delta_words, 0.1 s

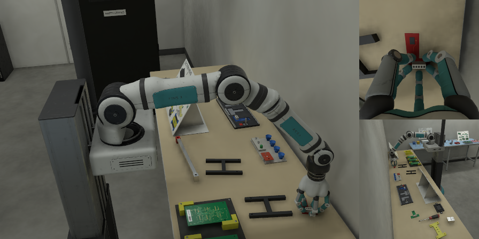R 443 958 966, 0 100 0, 48 0 -88, 34, tips 0 -26 146, 24 -8 147, 14 20 147, -15 20 147, -24 -8 147. Base. Camera 977, -2 50 87, 100 5 0

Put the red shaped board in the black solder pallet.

R right 0 close 8t500504500i495501500m498497500r503496500l504500500 B500500500
